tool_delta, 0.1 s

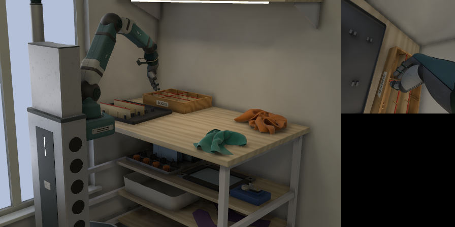R -69 473 2394, 37 88 -29, -21 38 90, 17, tips 15 31 124, 21 63 125, 4 64 125. Base. Camera 587, 0 25 97, 100 -1 0

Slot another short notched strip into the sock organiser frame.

R554477497493518531501t500500500i500501500m500499500
